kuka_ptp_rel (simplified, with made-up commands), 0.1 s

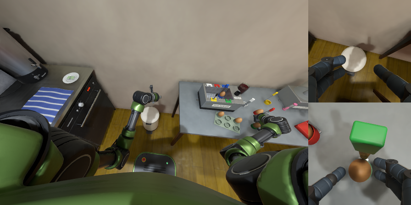R joints 56 26 72 31 -62 99, 473 -753 44, 8 -43 -90, -98 -18 0, 47, tips 0 -32 145, 12 31 147, -12 32 147. L joints -15 1 118 24 -74 106, 567 77 129, 55 10 -83, 18 -98 0, 46, tips 0 32 145, 12 -31 146, -12 -31 146. Torso joints 617. Base. Camera 102 6 808, 52 7 -85, 12 -99 0

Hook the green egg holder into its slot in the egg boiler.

R: PTP_REL {A1 0.45, A2 -0.15, A3 1.52, A4 0.68, A5 -1.63, A6 -0.73}
R: GRIP(37.6)
R: SET_thumb({thumb_x 0.0, thumb_y 5.6, thumb_z 0.5})
R: SET_index({index_x 0.0, index_y -6.0, index_z 0.0})
R: SET_middle({middle_x 0.0, middle_y -6.1, middle_z 0.0})
